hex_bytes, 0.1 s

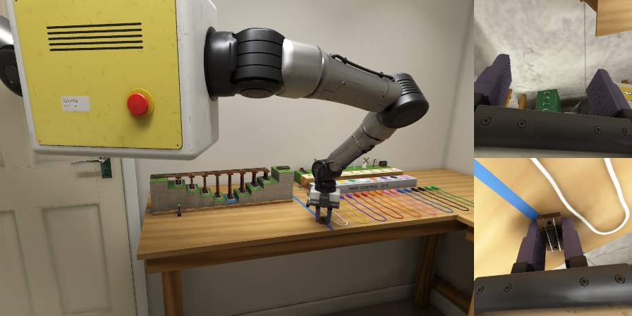R 297 430 897, 0 100 0, 95 0 -33, 23. L -555 -158 906, 0 100 0, 99 0 -16, 94. Base. Camera 444, 0 24 97, 100 0 0

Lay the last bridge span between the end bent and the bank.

80080078E800800800FF5800800800800800800000800800800
